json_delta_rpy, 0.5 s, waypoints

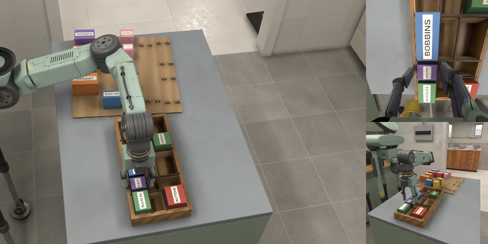R 600 -380 960, 0 0 -100, 100 0 0, 61. Base. Camera 462 -1129 2136, 21 61 -76, 97 -23 8

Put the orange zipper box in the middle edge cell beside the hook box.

{"arm": {"position": {"x": -21.2, "y": 90.1, "z": 37.8}, "rotation": {"roll": -0.1, "pitch": 0.0, "yaw": 16.6}, "grip": 0.57}, "base": {"forward": 0.0, "left": 0.1, "turn_left": 0.0}}
